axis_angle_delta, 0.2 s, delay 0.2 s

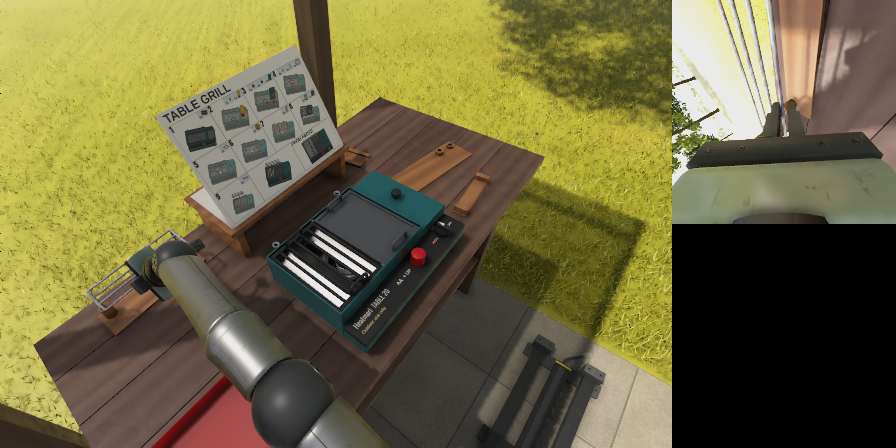R 922 33 112, 69 27 -67, -68 -5 -73, 9. Base. Camera 265 39 775, 48 -46 -75, -74 -67 -7

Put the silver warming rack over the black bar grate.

position: 1.1 0.4 -0.8; rotation: 0.16 -0.99 0.00 2.5; gripper: 1.0
